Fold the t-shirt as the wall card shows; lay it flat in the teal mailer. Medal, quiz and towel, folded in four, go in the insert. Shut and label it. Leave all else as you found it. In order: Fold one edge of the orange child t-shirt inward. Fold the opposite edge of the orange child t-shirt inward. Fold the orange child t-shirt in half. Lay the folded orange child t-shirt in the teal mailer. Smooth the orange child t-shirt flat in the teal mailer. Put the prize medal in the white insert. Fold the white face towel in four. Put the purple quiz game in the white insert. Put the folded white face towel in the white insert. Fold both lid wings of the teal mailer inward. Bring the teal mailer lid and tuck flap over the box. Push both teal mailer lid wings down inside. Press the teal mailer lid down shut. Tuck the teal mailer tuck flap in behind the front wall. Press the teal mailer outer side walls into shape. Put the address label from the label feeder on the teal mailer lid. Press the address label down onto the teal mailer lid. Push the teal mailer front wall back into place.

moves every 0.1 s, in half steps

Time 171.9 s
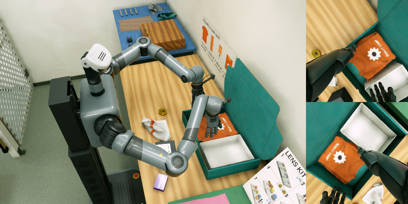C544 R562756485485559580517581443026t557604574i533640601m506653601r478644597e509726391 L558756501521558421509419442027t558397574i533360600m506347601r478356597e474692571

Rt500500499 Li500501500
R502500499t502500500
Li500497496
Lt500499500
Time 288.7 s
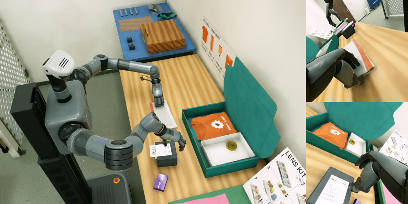C544 R509761445500600500600500496060t517509623i527584625m506585625r484585621e461672367 L489795558502600493479508597033t517476623i526427624m506426624r485429621e402723582

Lt501483496m500507499r500503500
L498506501t500494498i499507499r500505500
L497508502t500503501i500502500m500504500r500505500
Lt500506502i500501501m500502501r500504500
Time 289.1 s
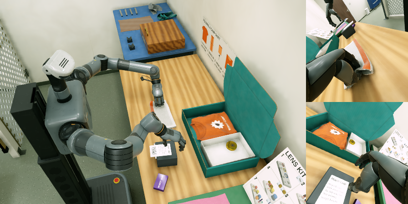C544 R509761445500600500600500496060t517509623i527584625m506585625r484585621e461672367 L489795558502600493479508597013t518463620i525435623m506433623r486434621e402723582

Lt500506502i500500501r500503500
Lt499505502r500503500
Li500499500r500501500
R501500502 Lt500505501i500497501m500498501r500497500
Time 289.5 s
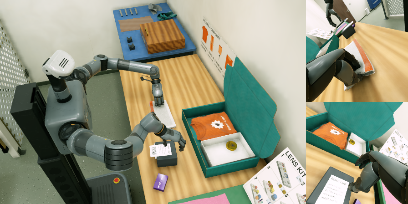C544 R509761445500600500600500496060t517509623i527584625m506585625r484585621e461672367 L489795558502600493479508597019t517470623i525435624m506433624r486437621e402723582

Lt500507501i500495501m500496501r499493500
Lt500507501i500495501r499493500
L498508501i501494501m500496501
hold
Li500495501m500496501
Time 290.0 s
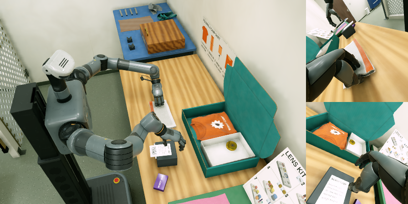C544 R509761445500600500600500496060t517509623i527584625m506585625r484585621e461672368 L489795558502600493479508597029t517476624i526431625m506430624r485429621e402723582

Lt500502500i500495500
L499506498t499500500i500497500m500499501r500501500
hold
Lt500499500r500504500
Lt501489498i500504500m500502500r500504500
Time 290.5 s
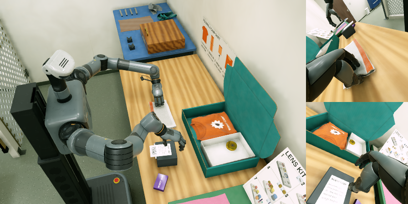C544 R509761445500600500600500496060t517509623i527584625m506585625r484585621e461672368 L489795558502600493479508597030t517476624i526429624m506430624r485431621e402723582

L497508500t502480495i499510498m500505499
L498508501t502476492i499513497m500507498r500503500
Lt502479492i499513496m500507498r500503500
Lt501489496i499509498m500505499r500503500
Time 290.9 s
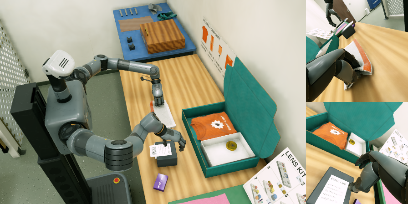C544 R510761445500600500600500496060t517509623i527584625m506585625r484585621e461672367 L489795558502600493479508597004t518456618i525437623m506436623r486436621e402723582

Li499509497m500505499r500503500
Lr500503500
L500508503t501490496i499511497m500505499
Lr500502500
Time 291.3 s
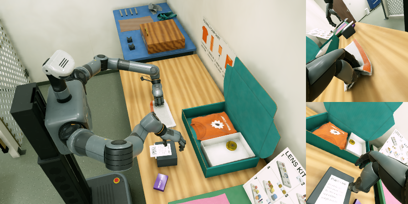C544 R509761445500600500600500496060t517509623i527584625m506585625r484585621e461672367 L489795558502600493479508597002t518456619i525437623m506438623r486439621e402723582

Lt502486494i499513496m500506498
Lt502485493i499514495m500507498r500502500
Lt502484493i499515495
hold
Lt503484493m500507498r500501500
Lt503483492i499516495
Lm500508498r500502500
L498508504i499517494m500508497
Lt503482491r500502500
Lm500508497
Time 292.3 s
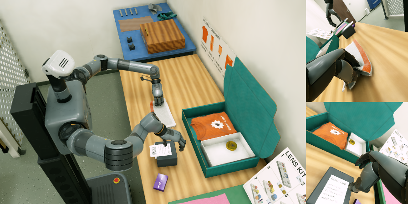C544 R509761445500600500600500496060t517509623i527584625m506585625r484585621e461672368 L489795558502600493479508597000t518456620i525438624m506440624r486443621e402723582

hold
hold
L498508504
Lt503481491
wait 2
Li499517494r500501500
L501500502500500500500
L498496501501500502500
L497488500i499518494m500509497
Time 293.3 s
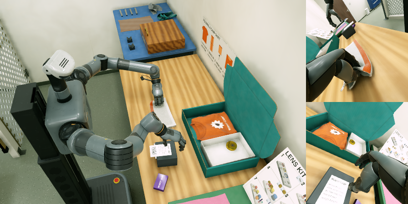C544 R510761445500600500600500496060t517509623i527584625m506585625r484585621e461672368 L489794558502600493479507597000t517456620i525438624m506440624r487444621e402723582

L499474496
L503460490501500502500t503480490r500501500
L504456485t503479490i499518493m500509496
L504456482501498502500r500501500
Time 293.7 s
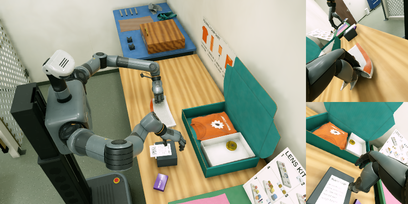C544 R510761445500600500600500496060t517509623i527584625m506585625r484585621e461672368 L489786556501600494478506597000t517456621i525439625m506441624r487445621e401720583

L505456477503500500500r500501500
L508458473504500502500t503478490
L508462467506500501500
L511466463506500501500
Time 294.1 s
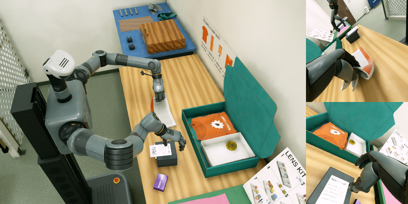C544 R510761445500600500600500496060t517509623i527584625m506585625r484585621e461672368 L491778550500600497478503598000t517456621i525439625m506441625r487446621e402716583

L509472464506500501500i498519493m500510496r500501500
L508478470e512484499
L504486478503500500500e507486500
L504490488t504477488m500510495r500501500e506498498
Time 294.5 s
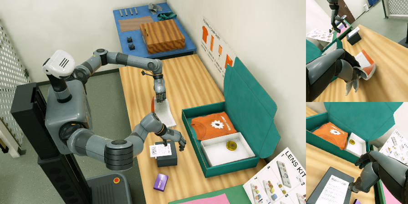C544 R510761445500600500600500496060t517509623i527584625m506585625r484585621e461672367 L493772543499600500478500598000t517456621i525440625m506441625r487447621e404714583

L501496494i498519492
hold
hold
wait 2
L501498492503500500500
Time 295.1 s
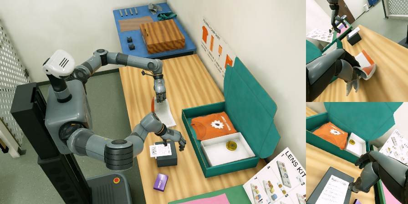C544 R510761445500600500600500496060t517509623i527584625m506585625r484585621e461672368 L493772543499600500478500598000t517456621i525440625m506441625r487447621e405714583

L504494485506500501500
L506492474508500501500
L509492464510500503500
L510492456511500502500
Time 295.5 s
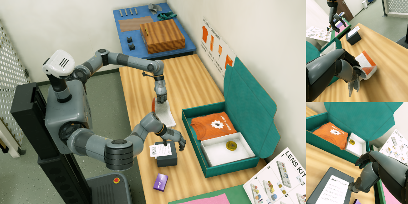C544 R510761445500600500600500496060t517509623i527584625m506585625r484585621e461672368 L494771538498600506478494597000t517456621i525440625m506441625r487447621e408714582

L512494455514498502500
L511498453516498501500
L512500455516498501500
L512508455517498503500
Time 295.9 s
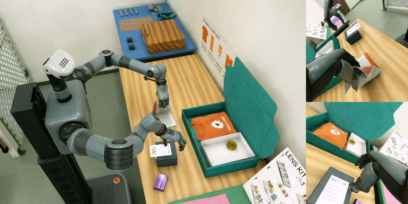C544 R510761445500600500600500496060t517509623i527584625m506585625r484585621e461672368 L497770528496599517477483596000t517456621i525440625m506441625r487447621e414714579

L512514455518498504500
L512522457517500503500e543500474
L511530460515498504500e538506473
L511532463515498504500e538512471
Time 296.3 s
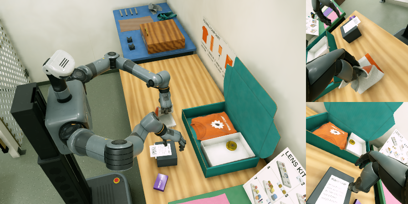C544 R510761445500600500600500496060t517509623i527584625m506585625r484585621e461672368 L499775519492595529476470592000t517456621i525440625m506441625r487447621e424715573

L509534464514500502500m500510496
L508536470512500504500
L508536473511500502500
L505536477510500500500
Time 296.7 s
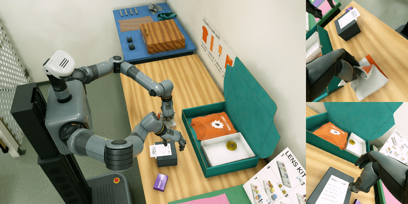C544 R510761445500600500600500496060t517509623i527584625m506585625r484585621e460672367 L501783513490592539477460589000t517456621i525440625m506442625r487447621e431719567

L504532482508500501500
L504524488
L503516493503500500500
hold
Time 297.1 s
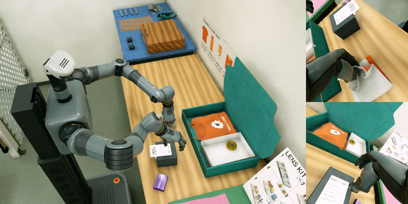C544 R510761445500600500600500496060t517509623i527584625m506585625r484585621e461672367 L502788510489590543477456587000t517456621i525440625m506442625r487447621e434721563

L499502498
hold
hold
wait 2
L499500498t504477489
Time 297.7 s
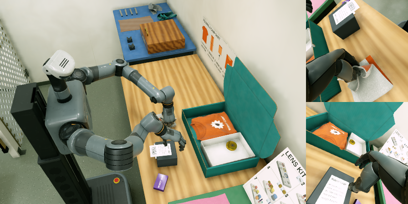C544 R510761445500600500600500496060t517509623i527584625m506585625r484585621e461672367 L502788510489590543477456587000t517456621i525440625m506442625r487447621e434721563

L501500494t503486494i499513495m500507497r500498500
L503500493t501501500i500504499m500501499r499494500
L503500493t500509502i500501500m500499500r499493500
L501500494t500515502i500495500m500494500r499491500
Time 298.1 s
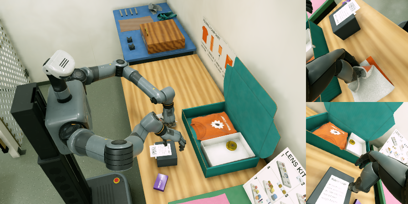C544 R510761445500600500600500496060t517509623i527584625m506585625r484585621e461672367 L502788508489590543477456587004t517462623i525441625m506441625r486441621e434721562

L501498494t500511502i500498500m500497500r500497500
L501498494t500510501i501494500m500494500r499494500
L501500492t500502500i500498500m500498500r500498500
L501502492497500500500t500504500i501495500m500495500r499494500
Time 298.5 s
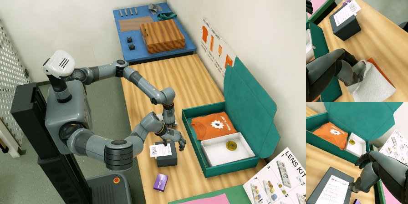C544 R510761445500600500600500496060t517509623i527584625m506585625r484585621e461672367 L503788507489590542477456587020t517472624i525436625m506435625r486435621e435721561

L501502492492502499500t500500499i500498500m500499500r500498500
L502500489485502496500t500504500i500496500m500496500r500495500
L503500483482500496500t500502500i500498500m500498500r500499500
L505500477479498495500t500504500i500497500m500496500r500497500
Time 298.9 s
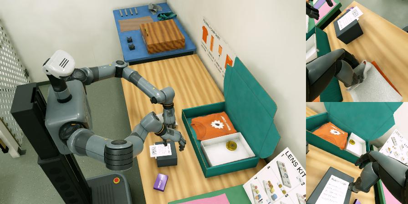C544 R510761445500600500600500496060t517509623i527584625m506585625r484585621e461672367 L504789503491594532477467591027t517475624i525432625m506432625r485431621e434723562

L506498471478500493500t500502500m500498500
L505496472478500493500t500502500i500498500m500498500r500498500
L504494475479500495500t500502500i500498500m500498500r500498500
L502492486482500496500
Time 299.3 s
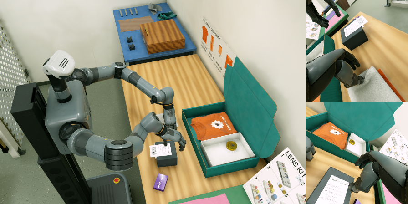C544 R510761445500600500600500496060t517509623i527584625m506585625r484585621e461672367 L505788497496598517476483595032t517477624i526429625m506429625r485429621e431726563

L501488494485500496500
L500482500486498498500i500499500
L500476500486496498500t500501500i500499500m500499500r500499500
L500470500488496496500e487488516
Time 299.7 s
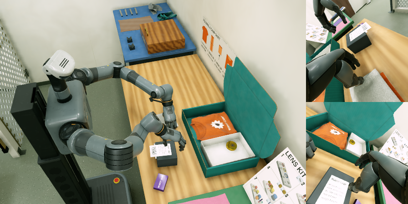C544 R510761445500600500600500496060t517509623i527584625m506585625r484585621e460672367 L505784496498600506474493596034t516478623i526428625m506428625r485428621e428727565

L497466500490496497500i500499500r500499500e489486515
L500464500492496499500
L500468500494496499500
L500476500496498498500
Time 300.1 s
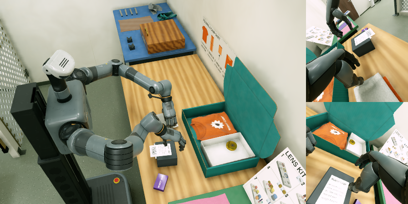C544 R510761445500600500600500496060t517509623i527584625m506585625r484585621e461672368 L505776496500600501471499596035t516479623i526427625m506427625r485427621e426725568

L498486501497498500500
L498492501
hold
hold
hold
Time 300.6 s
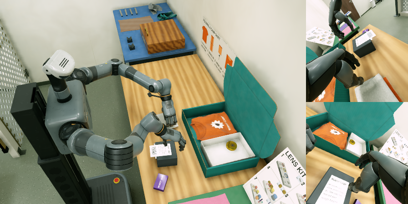C544 R510761445500600500600500496060t517509623i527584625m506585625r484585621e461672368 L505775496500600500470500595035t516479623i526427625m506427625r485427621e426724569

R498502487498504501500t500499500i500501500m500501500r500501500 L497496507500496500500t500501500
R496506473500506503500t500497500i500503500m500503500r500503500 L494490516500492500500t500502500i500499500m500499500r500499500
R492512454501510504500 L492482530500486500500
R490516438501512504500i500502500e468526452 L489474540500482500500i500499500m500498500r500498500
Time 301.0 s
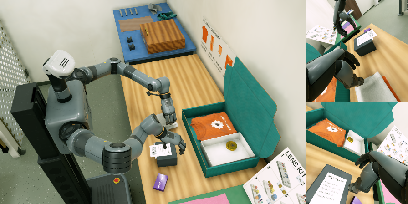C544 R509763439498600500600502491064t517507624i527587625m506587625r484587621e458673364 L504773500500600500464500593037t516480623i526426625m506427625r485426621e423723572

R488518428501514504500t500497500i500503500m500503500r500503500 L486472549500478500500i500499500r500499500
R487520423500516503500 L483470556500476500500t500501500r500499500
R484520433500514503500t500496500i500504500m500504500r500504500 L481472560500474500500
R481522445500512503500i500502500m500502500r500502500e463524462 L481476560500474500500
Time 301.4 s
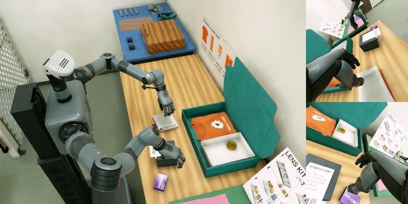C544 R507766425496600501598504482069t517504624i527589625m506590625r484590621e449678353 L501767510500600500450501587039t516481623i526426625m506425625r485425621e413718579

R478522459500510503500i500502500m500502500r500502500 L480482561501476502500
R479522471500508500500 L481484563501478502500
R479518481499506498500t500499500e488498494 L483488556500480500500
R479518488e499478508 L483492549500482500500e460472513
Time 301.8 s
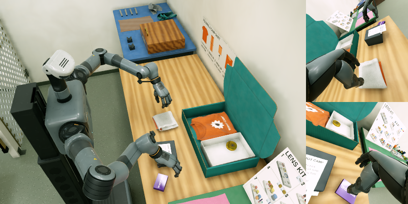C544 R501772417495600501597505475074t517502624i528592625m506592625r483592621e444681349 L496763525500600500434500575039t516481623i526426625m506425625r485425621e402712584

R484512492499502498500t500499500i500501500m500501500r500501500e507460520 L483490549500484500500
R490508493e506470515 L482488557501482502500
R497504495500502500500 L480490558501482502500
L485496535500488500500
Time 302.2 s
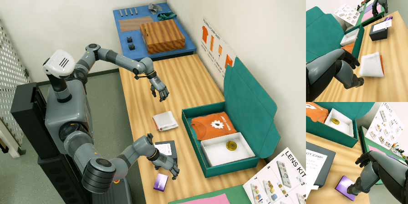C544 R499774415496600501596504474075t517501624i528592625m506593625r483593621e445675351 L493761535500600500426500567039t516481623i526426625m506425625r485425621e392705587

L497498510
hold
hold
hold
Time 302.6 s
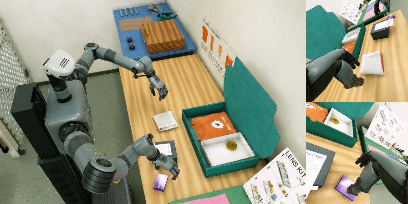C544 R499774415496600501596504473076t517501624i528592625m506593625r483593621e445675351 L492760538500600500423500564039t516481623i526426625m506425625r485425621e391705587

hold
hold
hold
hold
hold
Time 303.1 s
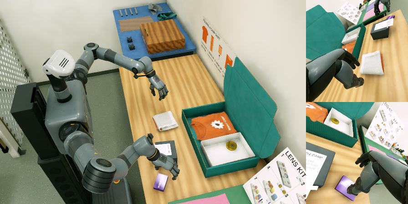C544 R499774415496600501596504473076t517501624i528592625m506593625r483593621e445675351 L492760538500600500423500564039t516481623i526426625m506425625r485425621e391705587

R496504498 L497498510500498500500
R492512496500502500500 L492496520500496500500
R490520493500504500500 L488494535501490502500
R487526492499504498500e505518497 L483494549501486502500
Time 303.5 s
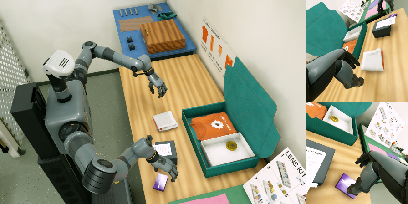C544 R498777414496600501596504471076t517501624i528592625m506593625r483593621e446676351 L490759544500600500420500560039t516481623i526425625m506425625r485425621e388702587

R484530492e504524495 L481494560500482500500
R480532489499502498500e503522493 L479496567500480500500
R479528491500502497500e503512498 L475498569500478500500
R479528491e506506501 L474500567500476500500
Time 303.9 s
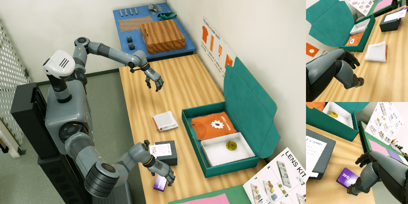C544 R494784412498600501595503470076t517501624i528592625m506593625r483593621e446680350 L485759559500600500412500547039t516481623i526425625m506425625r485425621e379694587

R484526494499500498500e510512503 L474500567500476500500
R489526495499500498500 L476500566500476500500
R493524497500500497500 L478500559501480502500
R497522500500500497500 L480498551501484502500
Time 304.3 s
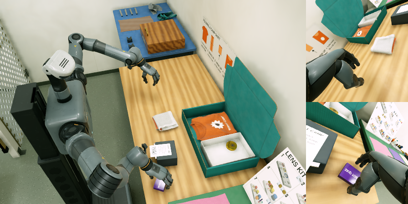C544 R492789411499600500595501470076t517501624i528592625m506593625r483593621e449683351 L480759572500600500405500532039t516481623i526425625m506425625r485425621e372686584

R500516500499500498500e510518503 L485500538500488500500
R500510500e502516496 L492500523500492500500
L495500511
hold
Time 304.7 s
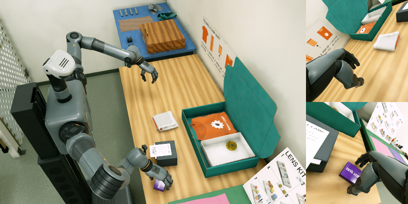C544 R492791411500600500595500470076t517501624i528592625m506593625r483593621e450686351 L478758577500600500404500527039t516481623i526425625m506425625r485425621e370683583

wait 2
R500502500t500501500i500499500m500499500r500499500
R500504500
R500508500t500502500i500501500r500498500e500510497
R500508500t500507501i500498500m500498500r500499500e499514496
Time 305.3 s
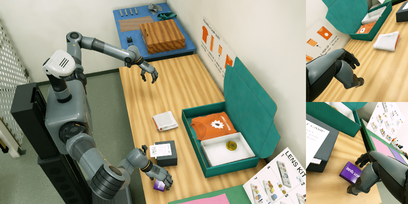C544 R492792411500600500595500470074t517502624i528592625m506592625r483592621e450687351 L478759577500600500404500527039t516481623i526425625m506425625r485425621e370683583

R500508500499500498500t500501500i500501500m500499500r500498500e501510494
R500508500t500506500i500497500m500498500e502508496
R500506500t500498500i500499500m500499500e499506496
Rt500503500i500498500m500498500
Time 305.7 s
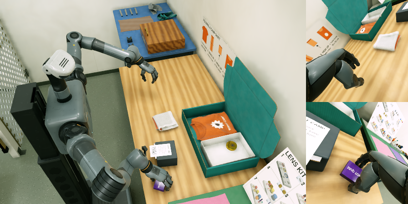C544 R492794411500600500595500470068t517506624i528590625m506590625r484590621e450689351 L478759577500600500404500527039t516481623i526425625m506425625r485425621e370683583

Rt500497500m500499500
Rm500500499
Rm500501500
Rt500503500i500496500m500496500r500495500
hold
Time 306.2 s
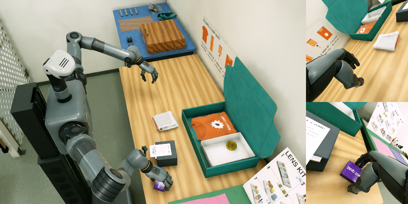C544 R492794411500600500595500470066t517505624i527588625m506588625r484587621e450689351 L478759577500600500404500527039t516481623i526425625m506425625r485425621e370683583

Ri500496500
Rt500501500i500500499m500499500
Rt500505500i500498500m500498500
Rt500499500i500499500m500499500
Rt500503500i500497500m500498500r501494500
Rt500501500m500498500r500498500
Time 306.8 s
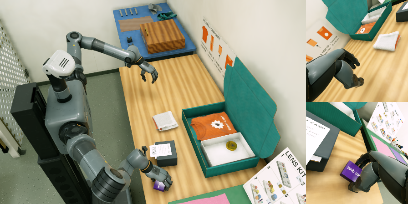C544 R492794411500600500595500470058t517509624i527584625m506584625r484582621e450689351 L478759577500600500404500527039t516481623i526425625m506425625r485425621e370683583

Rt500503500i500495500m500495500r500495500
Rt500503500i500495500m500495500r500495500
Rt500504500i500495500m500495500
Rt500499500i500501500m500495500r500495500
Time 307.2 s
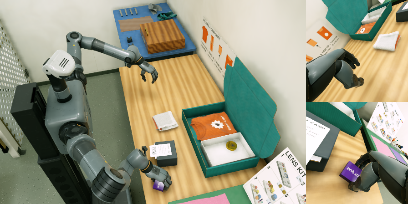C544 R492794411500600500595500470053t517510624i527580625m506579625r485578621e450689351 L478759577500600500404500527039t516481623i526425625m506425625r485425621e370683583

Rt500501500i500499500m500500499r500499500
Rt500506500i500497500r500499500
Rt500511499i500495500m500499500r500499500
Rm500498500
Rt500510499i500494499m500496500
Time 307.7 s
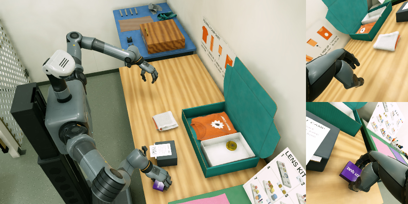C544 R492794411500600500595500470052t517511624i526579625m506579624r485578622e450689351 L478759577500600500404500527039t516481623i526425625m506425625r485425621e370683583

Rr500498499
hold
hold
R504490499
R509480499503498500500
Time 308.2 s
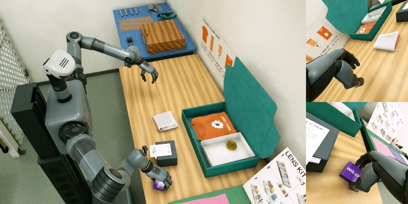C544 R493792411500600500595500470051t517511624i526578624m506578624r485578621e450689350 L478759577500600500404500527039t516481623i526425625m506425625r485425621e370683583

R518468497e470496482
R527456496500498500500e469496480
R538450498500496500500e474492487
R548448503500492500500
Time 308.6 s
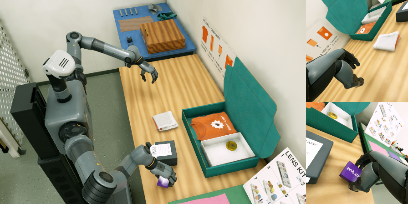C544 R499783411500600501596500473051t517511624i526578624m506578624r485578621e444687347 L478759577500600500404500527039t516481623i526425625m506425625r485425621e370683583

R556450507500488500500
R559454507500486500500
R559460510500486500500
R558462516499484498500
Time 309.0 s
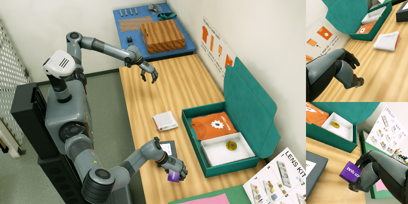C544 R512773413500600500599500483051t517511624i526578624m506578624r485578621e443684347 L478758577500600500404500527039t516481623i526425625m506425625r485425621e370683583

R559464522500482497500
R559466524502482499500
R558468530500480500500
R559470534499478498500e531484527
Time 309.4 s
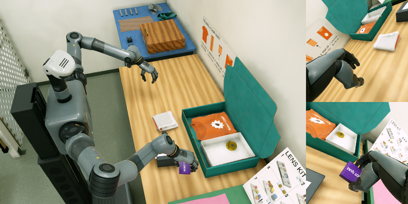C544 R525766419500600500600500498051t517511624i526578624m506578624r485578621e448682351 L478758577500600500404500527039t516481623i526425625m506425625r485425621e370683583

R553476533500480500500
R545480529502482499500 L500500500
R532488521502486499500
R519492513499492498500
